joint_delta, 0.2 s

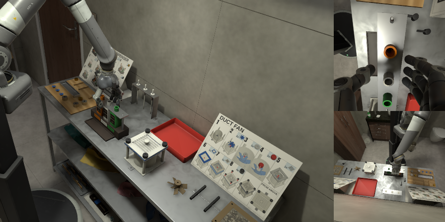R joints 23 44 -27 115 31 34 -49, 390 -353 154, 0 -1 -100, 78 -62 1, 69, tips 0 -47 176, 30 45 178, 0 46 178, -30 46 178. Torso joints 937. Base. Camera -779 -708 978, 82 2 -57, 11 -99 13

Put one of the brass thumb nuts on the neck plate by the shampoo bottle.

R495492493502492508503501t500499500i500500500m500500500r500500500 B500500500
